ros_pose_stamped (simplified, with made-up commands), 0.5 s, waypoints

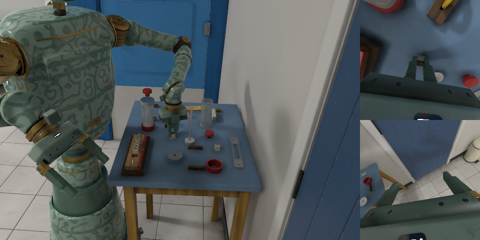R 480 -313 267, 76 16 -63, 20 -98 0, 110. L 340 245 26, 0 0 -100, 63 78 0, 16. Base. Camera 920 -641 717, -45 73 -51, 84 54 3
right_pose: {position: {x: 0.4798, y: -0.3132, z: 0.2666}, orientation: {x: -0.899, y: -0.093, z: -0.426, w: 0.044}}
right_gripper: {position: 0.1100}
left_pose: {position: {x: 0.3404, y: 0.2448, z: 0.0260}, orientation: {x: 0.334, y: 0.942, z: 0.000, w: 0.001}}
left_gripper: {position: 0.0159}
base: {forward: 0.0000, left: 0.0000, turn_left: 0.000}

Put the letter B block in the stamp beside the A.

right_pose: {position: {x: 0.4798, y: -0.3130, z: 0.2666}, orientation: {x: -0.899, y: -0.093, z: -0.426, w: 0.044}}
left_pose: {position: {x: 0.3350, y: 0.2332, z: 0.0821}, orientation: {x: 0.412, y: 0.911, z: 0.000, w: 0.002}}
left_gripper: {position: 0.0000}
base: {forward: 0.0003, left: 0.0000, turn_left: 0.000}
